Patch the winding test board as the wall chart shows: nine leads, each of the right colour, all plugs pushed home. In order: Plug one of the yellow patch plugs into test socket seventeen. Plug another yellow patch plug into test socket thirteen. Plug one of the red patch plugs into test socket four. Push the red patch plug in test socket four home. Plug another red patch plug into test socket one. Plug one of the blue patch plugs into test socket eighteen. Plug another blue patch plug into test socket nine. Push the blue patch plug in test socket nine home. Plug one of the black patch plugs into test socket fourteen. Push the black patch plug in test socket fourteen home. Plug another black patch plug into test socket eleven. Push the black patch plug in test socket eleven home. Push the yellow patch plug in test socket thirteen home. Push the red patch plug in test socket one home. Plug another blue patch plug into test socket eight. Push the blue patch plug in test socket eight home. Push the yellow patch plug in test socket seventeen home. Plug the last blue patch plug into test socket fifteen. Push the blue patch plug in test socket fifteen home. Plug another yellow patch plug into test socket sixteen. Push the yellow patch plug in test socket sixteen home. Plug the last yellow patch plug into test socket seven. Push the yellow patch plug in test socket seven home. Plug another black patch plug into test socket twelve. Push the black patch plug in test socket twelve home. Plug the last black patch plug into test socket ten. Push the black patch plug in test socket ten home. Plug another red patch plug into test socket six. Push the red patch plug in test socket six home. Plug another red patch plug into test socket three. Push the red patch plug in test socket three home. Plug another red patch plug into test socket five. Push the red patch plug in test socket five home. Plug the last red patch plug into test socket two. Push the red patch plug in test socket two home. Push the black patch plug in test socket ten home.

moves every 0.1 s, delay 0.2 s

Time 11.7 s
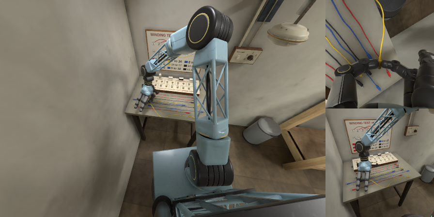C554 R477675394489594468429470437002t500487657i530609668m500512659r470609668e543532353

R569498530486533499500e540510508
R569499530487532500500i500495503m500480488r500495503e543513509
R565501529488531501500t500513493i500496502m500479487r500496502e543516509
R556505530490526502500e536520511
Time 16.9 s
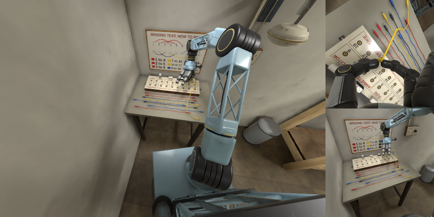C554 R560662445512593467425486435003t500486659i530625656m500512661r470627655e570547363

R500515506504499492500
R501507502502499496500
hold
hold
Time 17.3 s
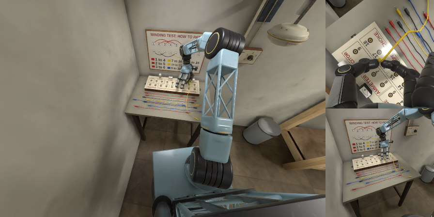C554 R561668447522593471425496434003t500486659i530625656m500512661r470627655e563549366

hold
hold
hold
hold
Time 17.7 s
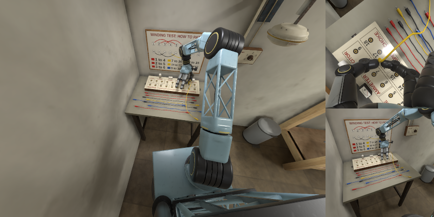C554 R561668447522593471425497433003t500486659i530625656m500512661r470627655e563549366

hold
hold
hold
hold
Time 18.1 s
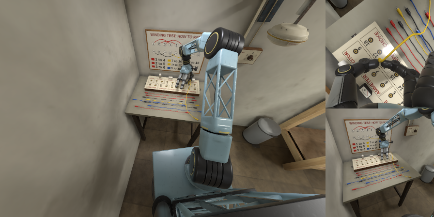C554 R561668447522593471425497433003t500486659i530625656m500512661r470627655e563549366

R504503494498500498500
R508507489497500496500
R507513490497500497500
R504517494498500498500
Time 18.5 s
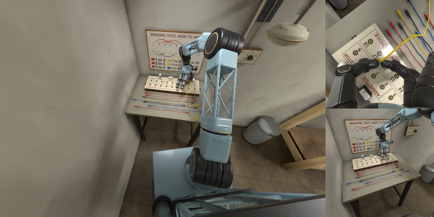C554 R563670444525591468425498433003t500486659i530625656m500512661r470627655e563549366

R502517497
R500512499
R500508500
R500506500
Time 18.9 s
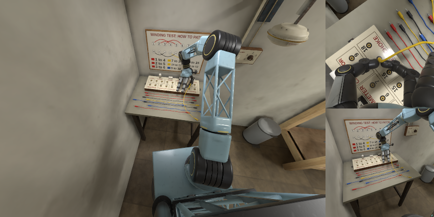C554 R564676443526591467425498434003t500486659i530625656m500512661r470627655e563552368

R500504500
hold
hold
hold
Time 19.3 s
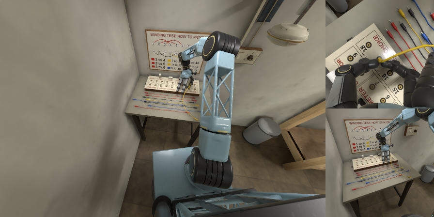C554 R564677443526591467425498434003t500486658i530625656m500512661r470627655e562553369

hold
R500504500
R500507500
R500509500
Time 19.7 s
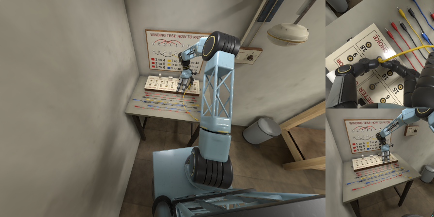C554 R564678443526591467425498434003t500486658i530625656m500512660r470627655e562553369

R500509499
R500510499
R500512499
hold
